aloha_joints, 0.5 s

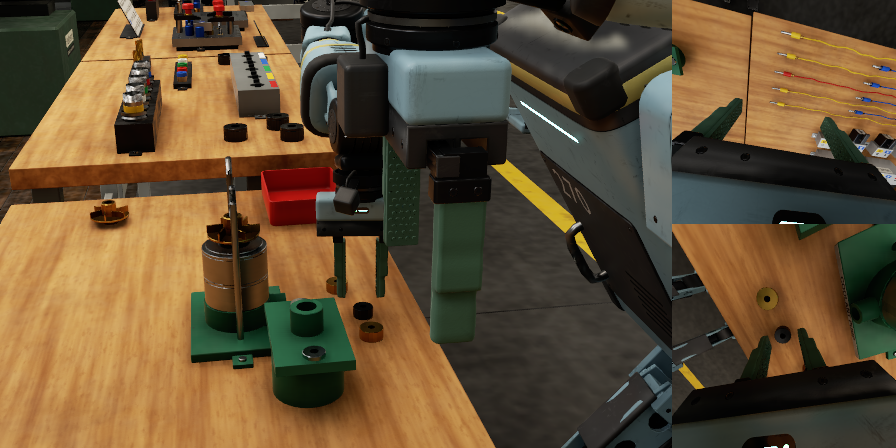R joints 126 37 -105 132 -96 72 12, 364 -101 43, 2 12 -99, 99 -13 0, 38. L joints 19 119 30 97 121 -102 20, 420 458 326, 0 0 -100, 0 100 0, 110. Torso joints 360. Base. Camera 520 867 516, -12 -92 -37, -99 13 -1
[0.338, 2.075, 0.519, 1.685, 2.108, -1.777, 0.354, 1.00, 2.205, 0.642, -1.829, 2.300, -1.669, 1.252, 0.218, 0.35, 0.360, 0.000, 0.000, 0.000]

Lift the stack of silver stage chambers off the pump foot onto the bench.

[0.337, 2.074, 0.519, 1.686, 2.107, -1.776, 0.354, 1.00, 2.054, 0.755, -1.695, 2.388, -2.214, 1.265, 1.213, 0.75, 0.361, 0.000, 0.000, 0.000]
